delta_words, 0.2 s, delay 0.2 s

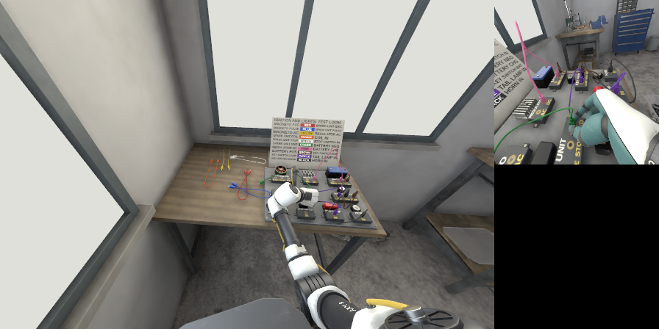R 293 609 532, 16 71 69, 98 0 -22, 0, tips 15 38 124, 16 58 125, 7 45 63, -10 43 56, -22 41 51. Base. Camera 667, 1 63 77, 100 -1 0

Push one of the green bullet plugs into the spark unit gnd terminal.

R right 3 down 4 away 1 tipnear 1t504522491i503479491m500500500r500500500l500500501 B500500500
